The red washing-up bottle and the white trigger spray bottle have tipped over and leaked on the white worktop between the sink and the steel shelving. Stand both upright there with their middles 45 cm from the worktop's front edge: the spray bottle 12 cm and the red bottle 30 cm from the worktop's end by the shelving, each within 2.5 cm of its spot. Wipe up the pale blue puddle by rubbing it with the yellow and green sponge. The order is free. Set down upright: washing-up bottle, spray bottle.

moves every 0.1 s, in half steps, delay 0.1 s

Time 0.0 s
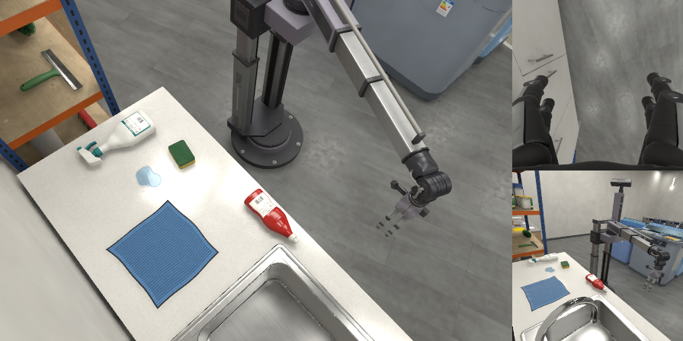C563 R642793359500600500573500568126t518426647i518574647m482574647r482426647e634732383

hold
R492500498492500498500t500506500i500494500m500494500r500506500
R479498496480500494500t500512500i500489500m500489500r500511500
R463492497468500489500t500511500i500489500m500489500r500511500
R450484495457502487500t500502501i500496501m500496501r500504501
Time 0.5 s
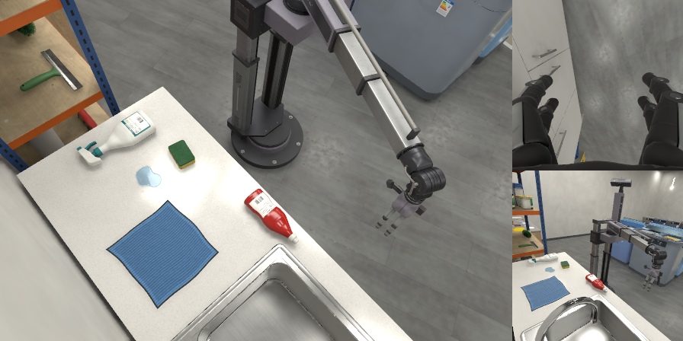C563 R640793359502600493573503568119t518432647i518568647m482568647r482432647e631732387

R437472496447502486500t500511502i500481503m500481503r500519503
R428458502443502488500t500499499i500498499m500498499r500502499
R423448507445502491500t500500498
R416440512445500494500t500499499i500501499m500501499r500499499
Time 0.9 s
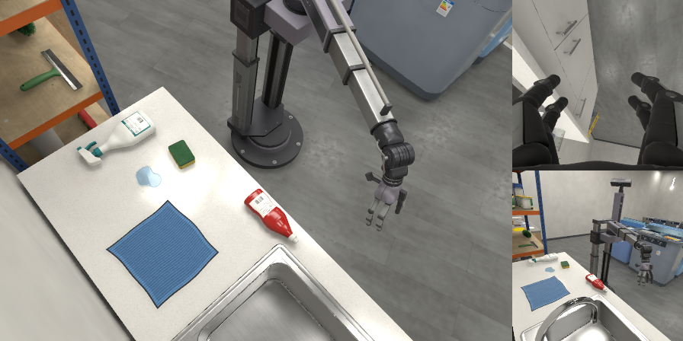C563 R625786357512588454576522562098t518441648i518555648m482555648r482445648e614732407

R408434519445500498500t500515501i500481500m500481500r500519500
R402432524450502502500t500501500i500502500m500502500r500498500
R397448516463500513500i500507499m500507499r500493499
R393476502481498523500
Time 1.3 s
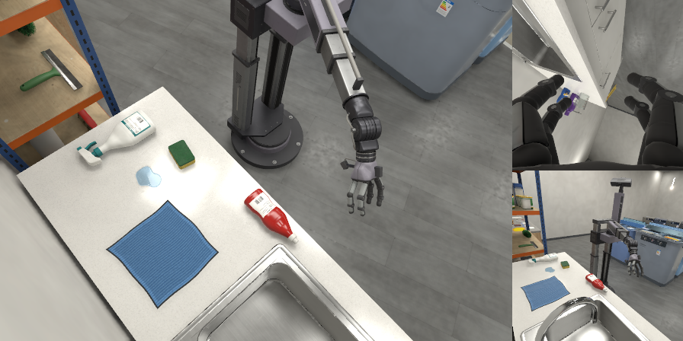C563 R605771360512564425576543549090t518445648i518551648m482551648r482449648e595732429

R403510487503498531500
R420540476525500537500
R431556474539502537500
R438554479542502535500
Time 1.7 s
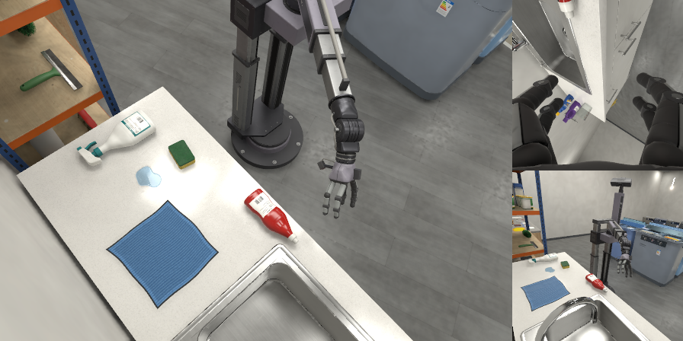C563 R585775357498571429563556554104t518440647i518560647m482560647r482440647e584732428

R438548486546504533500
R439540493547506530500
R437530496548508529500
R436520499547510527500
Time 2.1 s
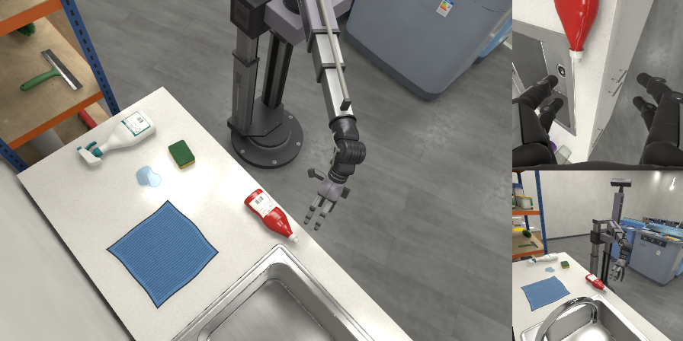C563 R572785355479586453552550569104t518440647i518560647m482560647r482440647e582732409

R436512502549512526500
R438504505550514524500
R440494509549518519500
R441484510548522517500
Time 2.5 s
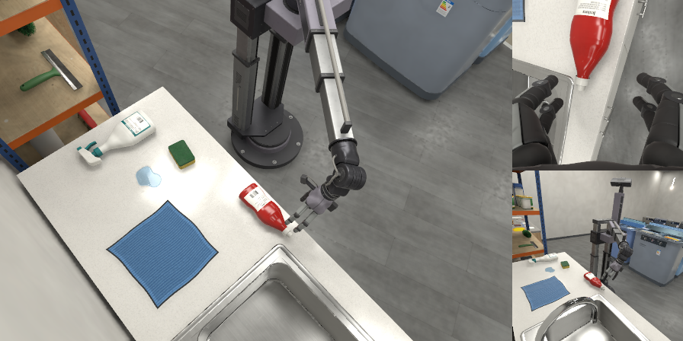C563 R556787357458590493551530580104t518440647i518560647m482560647r482440647e580732389

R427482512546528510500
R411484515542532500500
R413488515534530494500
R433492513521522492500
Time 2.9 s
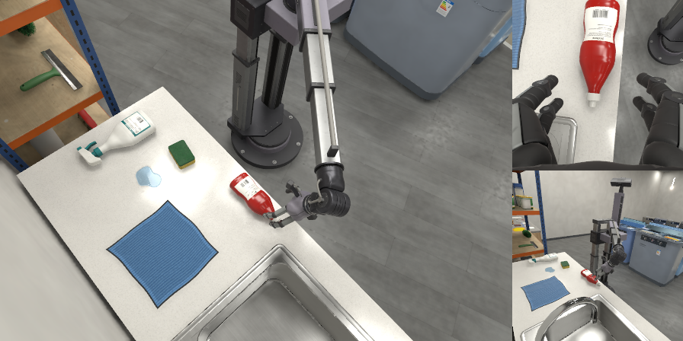C563 R539784361457585530566507574104t518440647i518560647m482560647r482440647e568732369

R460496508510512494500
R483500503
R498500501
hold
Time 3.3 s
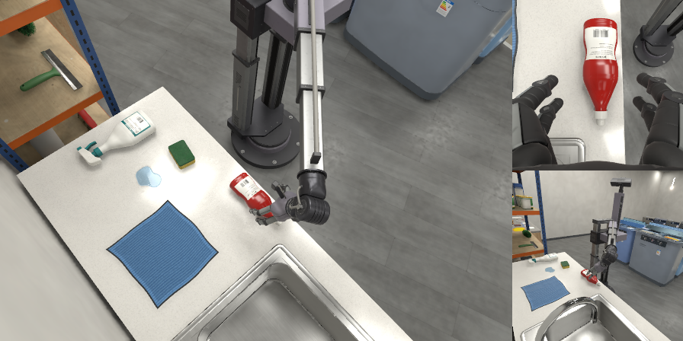C563 R532783363463584539572500569104t518440647i518560647m482560647r482440647e556732363

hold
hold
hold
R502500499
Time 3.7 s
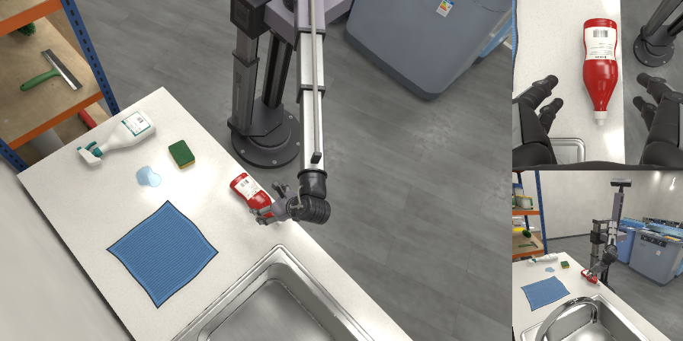C563 R532783363462584539572500569104t518440647i518560647m482560647r482440647e556732364

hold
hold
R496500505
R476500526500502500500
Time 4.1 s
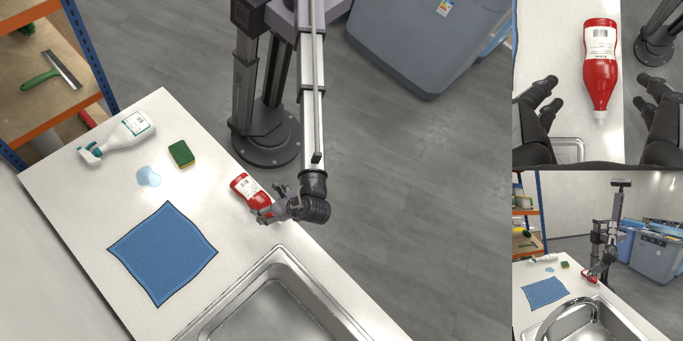C563 R532783363462584539572500569104t518440647i518560647m482560647r482440647e556732364

R456500550500504500500
R445500567
R450500563500502500500
R470500539
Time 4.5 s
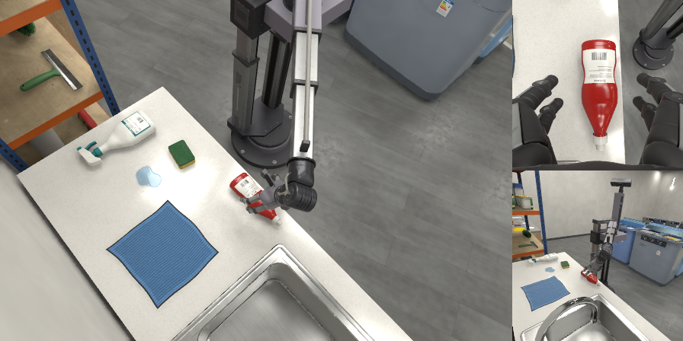C563 R523783374463584540573500568104t518440647i518560647m482560647r482440647e549732372

hold
hold
hold
hold
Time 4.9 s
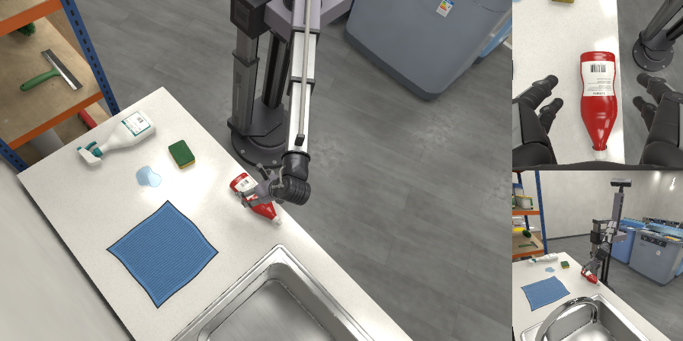C563 R520783377463584540574500568104t518440647i518560647m482560647r482440647e545732377

R500510500e500510500
R500526500e500526500
R500542500e499538503
R500552500e498544504
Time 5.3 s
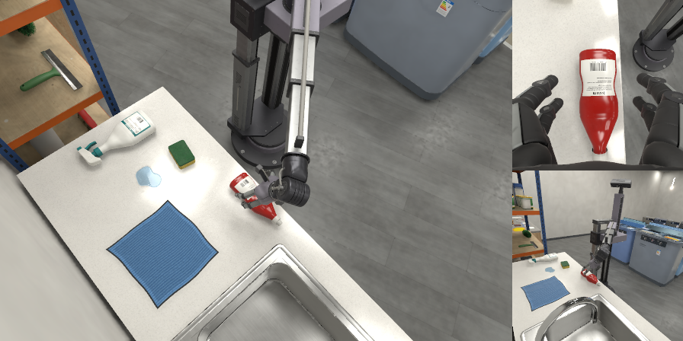C563 R520787377463584540574500568104t518440647i518560647m482560647r482440647e545734377

R500558500e496544505
R500558500e496544505
R500552500e500544500
R500542500e504544495
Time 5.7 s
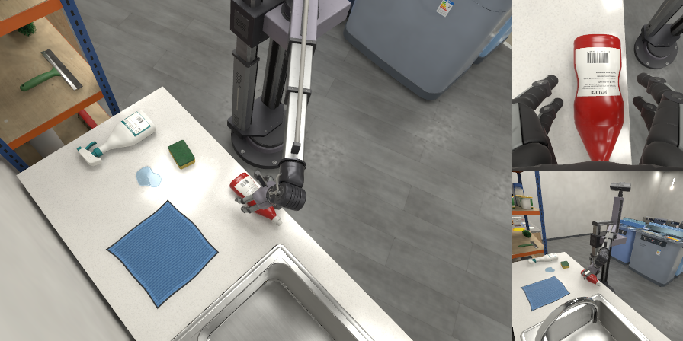C563 R520798377464585539574500568104t518440647i518560647m482560647r482440647e545744378

R500526500e506530494
hold
hold
hold
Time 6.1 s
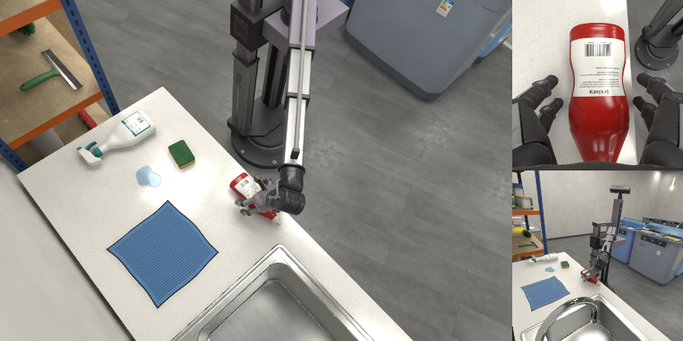C563 R520802377463584540574500568104t518440647i518560647m482560647r482440647e545751377

hold
Rt500502500i500499500m500499500r500501500
Rt500508500i500494500m500494500r500506500
Rt500513500i500488500m500488500r500512500
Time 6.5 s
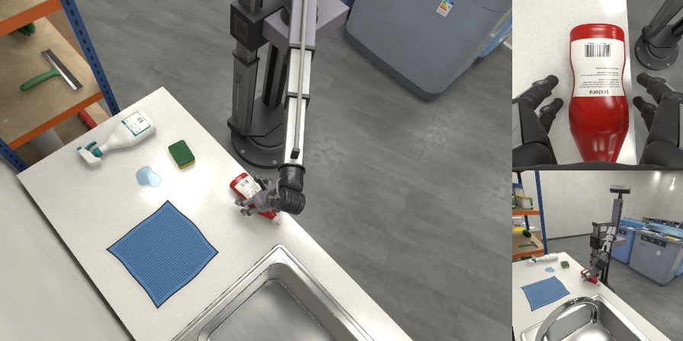C563 R520802377463584540574500568103t518441647i518560647m482560647r482440647e545751377

Rt500510500i500488500m500488500r500512500
Rt500506500i500488500m500488500r500512500
Rt500503500i500488500m500488500r500512500
Rt500504500i500488500m500488500r500512500
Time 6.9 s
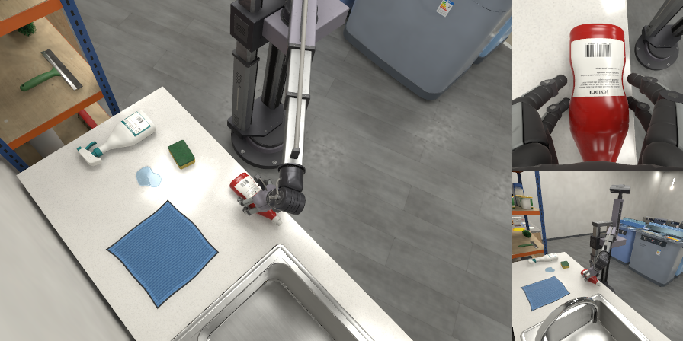C563 R520802377463584540574500568077t518453647i518546647m482546647r482454647e545751377

Rt500506500i500489500m500501500r500511500
Rt500508500i500501500r500499500
Rt500509500i500502500
Rt500501500i500496500m500496500r500503500
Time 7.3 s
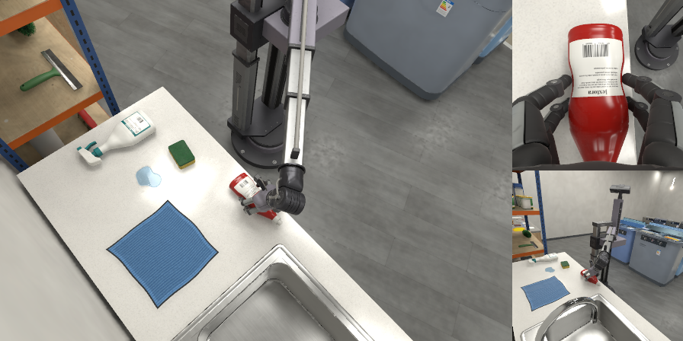C563 R520802377463584540574500568065t518459647i518541647m482545647r482458647e545751377

Rt500507499i500481497m500481498r500516498
Rt500515497i500468493m500469494r500528494
Rt500521496i500466491m500467493r500533492
Ri500468491m500470493
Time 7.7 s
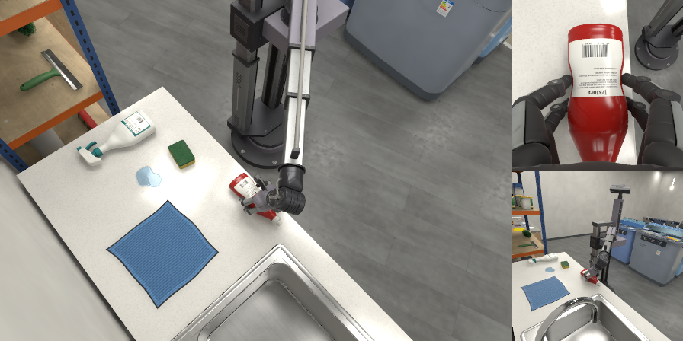C563 R520802377463584540574500568062t518460647i518538646m482541647r482459647e545751377

hold
hold
hold
hold
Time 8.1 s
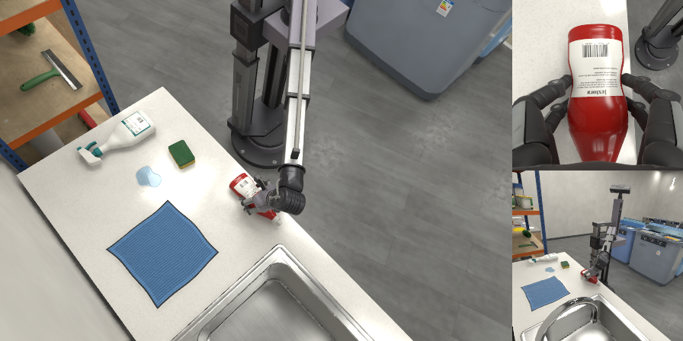C563 R520802377463584540574500568061t518460647i518538646m482540646r482459647e545751377

hold
hold
R500498500
R500486500e498486501
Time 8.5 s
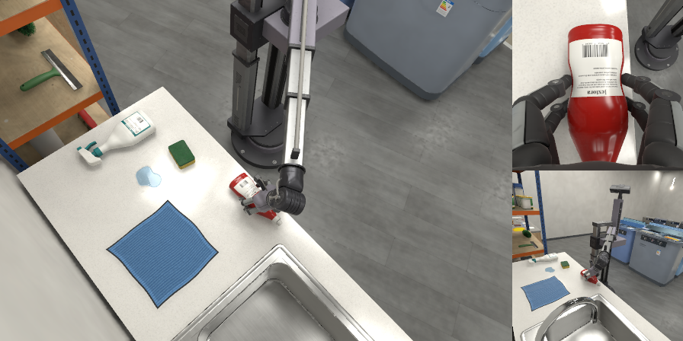C563 R520802377463584540574500568061t518460647i518538646m482540646r482459647e545751377

R500470500e498470501
R500456500e500460500
R500446500e503456498
R500448500e503456498
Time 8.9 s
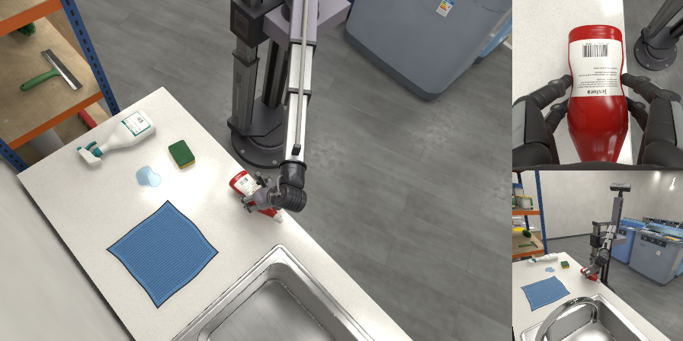C563 R520795377463584540574500568061t518460647i518538646m482540646r482459647e545745377

R501456502e501458502
R501474502e498476504
Re498494501
hold
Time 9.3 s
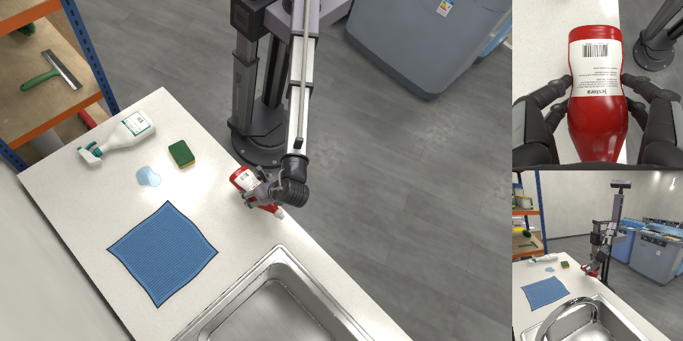C563 R520788377463584540574500568061t518460647i518538646m482540646r482459647e545736377

hold
hold
R474500495493504507500
R444500489487508513500
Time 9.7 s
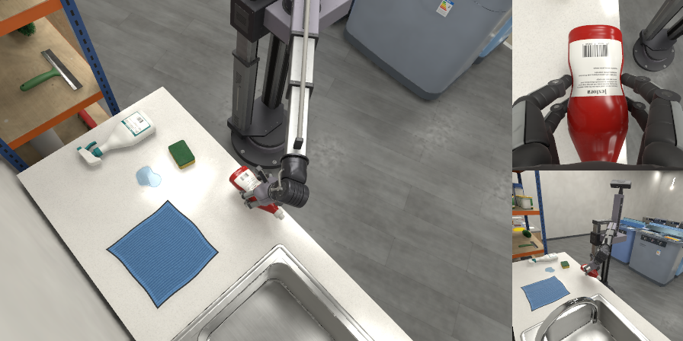C563 R519788377463584540574500568061t518460647i518538646m482540646r482459647e545736377

R413500485480512517500
R394500483473512521500
R388498482471512522500
R385496484469514522500
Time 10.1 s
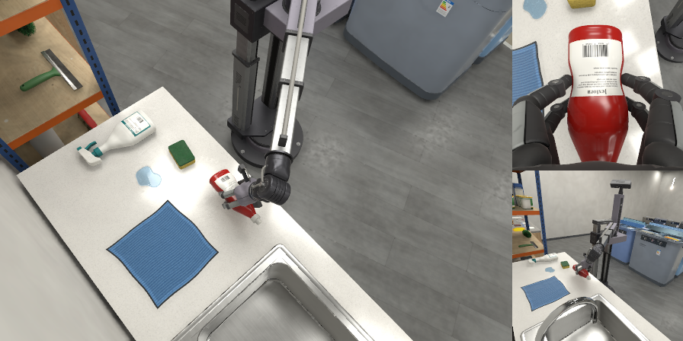C563 R500788373455584529578521559061t518460647i518538646m482540646r482459647e534736379

R383496485468514520500
R385496488468514517500
R383494489465514516500
R386492490464514515500
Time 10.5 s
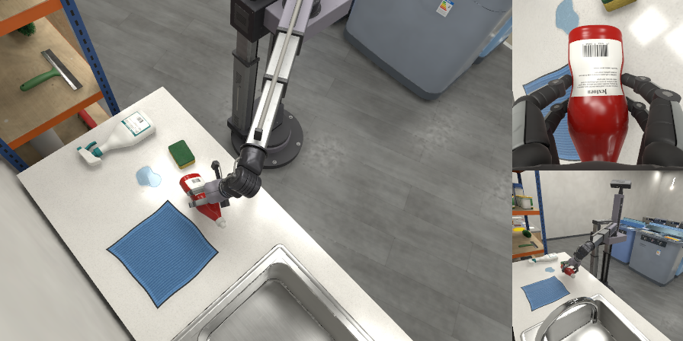C563 R474788369446583515579544543061t518460647i518538646m482540646r482459647e516736384

R383490492462514514500
R384488494461514512500
R387486499460514511500
R388484500459514509500
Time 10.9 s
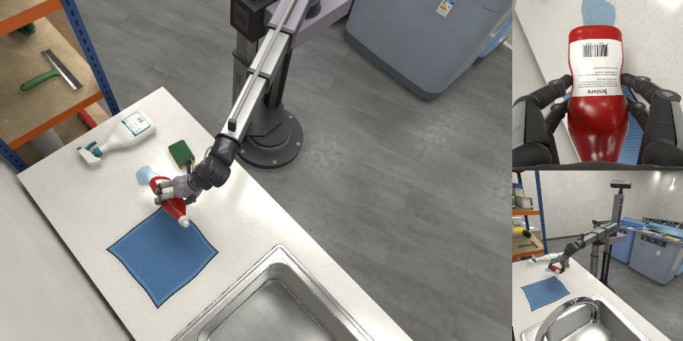C563 R448785367440580498578560519061t518461647i518538646m482540646r482459647e497736390

R393486502455514504500
R402488501455514499500
R417490502455514495500
R427490500454514490500
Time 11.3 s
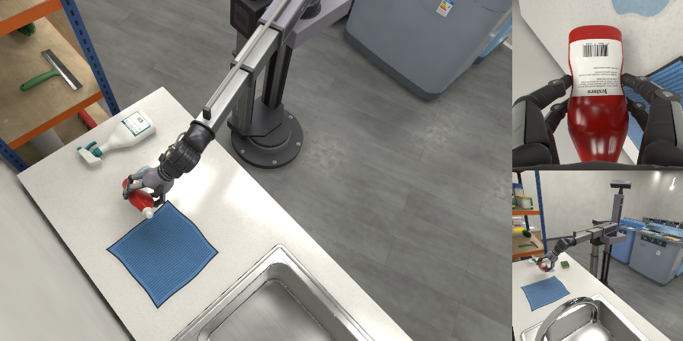C563 R425783366438575479578562490061t518461647i518538646m482540646r482460646e478736400

R436488499455512488500
R443486499457512487500
R449484501456514485500
R453482500456514482500
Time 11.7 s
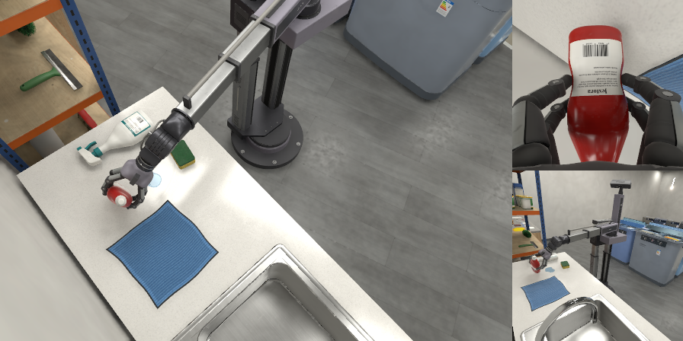C563 R412780365442571461581546464061t518461647i518538646m482540646r482460646e463736409

R455480504456514482500
R456478505458514481500
R459474506458516481500
R459472506459516483500
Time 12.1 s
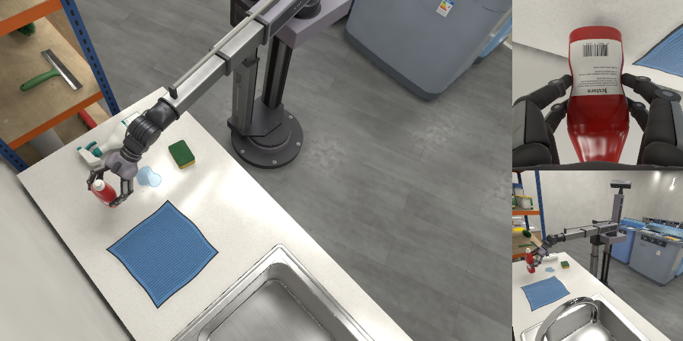C563 R402776365447564445581519444061t518461647i518538646m482540646r482460646e451736418

R469478507468510487500
R480484505480506491500
R490490504491504496500
R498496501
